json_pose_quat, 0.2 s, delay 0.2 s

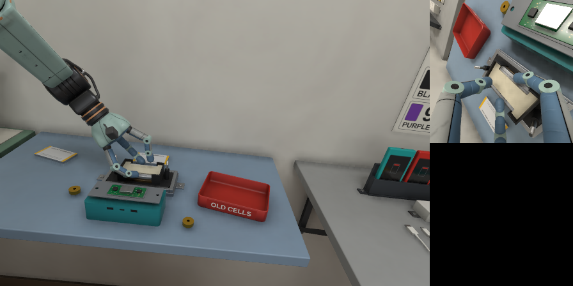R 537 -212 909, -2 -66 -75, 2 75 -66, 47, tips 0 -26 144, 31 14 146, -31 14 146. Camera -53 -348 1275, 90 -7 -44, -2 -99 12
{"arm": {"position": [0.537, -0.212, 0.909], "rotation": [0.006, -0.012, -0.935, 0.355], "gripper": 0.047, "thumb": [0.000, -0.026, 0.144], "index": [0.031, 0.014, 0.146], "middle": [-0.031, 0.014, 0.146]}}

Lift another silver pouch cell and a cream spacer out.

{"arm": {"position": [0.537, -0.211, 0.915], "rotation": [0.006, -0.012, -0.938, 0.346], "gripper": 0.032, "index": [0.018, 0.011, 0.142], "middle": [-0.018, 0.010, 0.142]}}
